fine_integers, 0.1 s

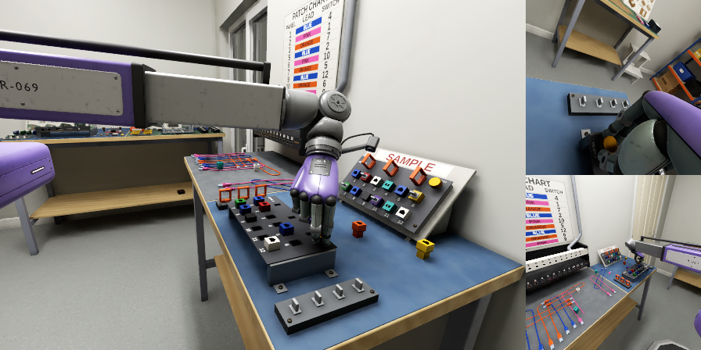R 683 -135 61, 1 0 -100, -54 -84 0, 13, tips 16 33 121, 24 62 123, 7 61 123, -8 29 64, -17 31 56. Base. Camera 488 -483 285, 23 93 -29, 97 -24 2
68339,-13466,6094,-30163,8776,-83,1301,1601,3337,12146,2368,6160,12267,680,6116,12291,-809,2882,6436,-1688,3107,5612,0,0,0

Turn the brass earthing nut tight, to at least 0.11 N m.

68373,-13543,6087,-29932,9592,9,0,1941,5736,11134,2183,4793,11857,571,4698,11679,-834,2917,6276,-1640,3100,5696,0,-5,0
